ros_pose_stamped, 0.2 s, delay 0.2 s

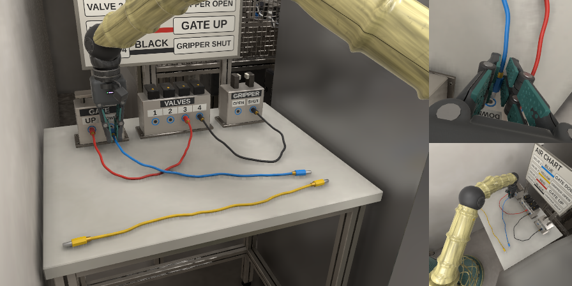R 954 -329 63, 0 0 -100, 68 74 0, 12. Base. Camera 312 386 511, 39 -80 -45, -89 -45 3
pose: {position: {x: 0.9543, y: -0.3290, z: 0.0629}, orientation: {x: -0.362, y: -0.932, z: 0.001, w: 0.001}}
gripper: {position: 0.0125}
base: {forward: 0.0000, left: 0.0000, turn_left: 0.000}

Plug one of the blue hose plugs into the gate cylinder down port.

pose: {position: {x: 0.9625, y: -0.3377, z: 0.0604}, orientation: {x: -0.362, y: -0.932, z: 0.001, w: 0.002}}
gripper: {position: 0.0000}
